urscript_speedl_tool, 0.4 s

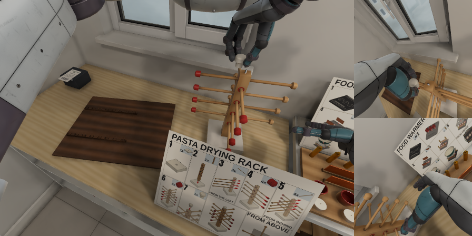R 425 448 359, -65 38 66, 75 45 48, 119, tips 22 -13 152, 30 130 154, 6 130 155. L 190 257 473, -1 100 -1, 53 -1 -85, 25, tips 21 -36 153, 33 -83 154, 9 -81 154. Base. Head 17 48. Camera 686, 0 74 67, 100 0 0

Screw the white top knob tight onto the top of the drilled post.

speedl(in_tool([0.000, 0.000, 0.000, 0.00, 0.00, 0.00]), a=5) # right
rq_move(1) # right
set_thumb([0.000, 0.000, 0.000]) # right
set_index([0.000, 0.000, 0.000]) # right
set_middle([0.000, 0.000, 0.000]) # right
speedl(in_tool([0.074, 0.030, 0.025, 0.00, 0.02, -0.35]), a=5) # left
rq_move(234) # left
set_thumb([0.000, 0.000, 0.000]) # left
set_index([0.000, 0.000, 0.000]) # left
set_middle([0.000, 0.000, 0.000]) # left
set_base([0.000, 0.000, 0.000])
set_head([0.00, 0.00])
